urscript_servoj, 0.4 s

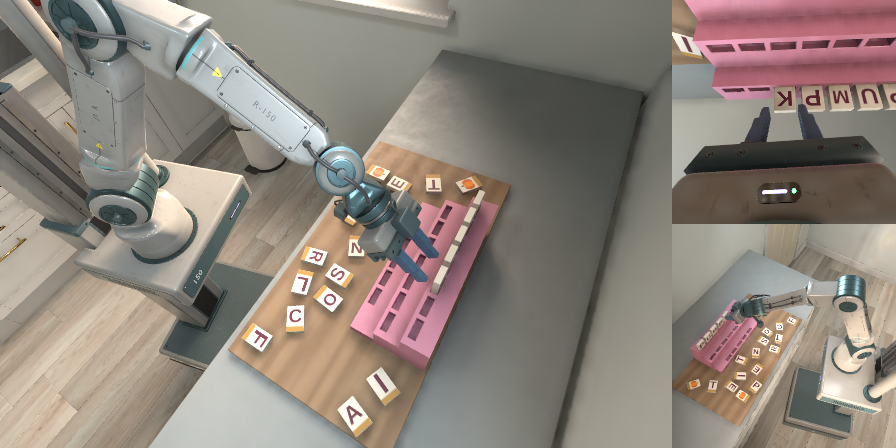R joints -24 24 -23 110 -37 8 52, 672 6 173, 67 -17 -72, 21 98 -4, 40. Torso joints 512. Base. Camera 669 -281 718, -26 50 -83, 95 30 -11
servoj([-0.4205, 0.4151, -0.4032, 1.9130, -0.6384, 0.1482, 0.9008])
rq_move(163)
set_torso([0.512])
set_base([0.000, 0.000, 0.0000])

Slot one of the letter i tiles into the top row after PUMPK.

servoj([-0.0981, 0.3107, -0.0500, 1.8437, -0.6340, 0.3972, 0.2205])
rq_move(147)
set_base([0.000, 0.000, -0.0005])
